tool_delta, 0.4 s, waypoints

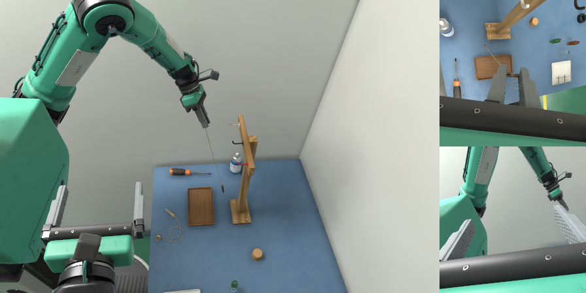R -183 430 262, -15 7 99, 99 9 14, 110. L -24 717 725, 39 87 -32, -17 -27 -95, 17. Camera 1983, 3 76 65, 100 -4 0

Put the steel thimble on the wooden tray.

R500500500500500500500 L491499505499507507498
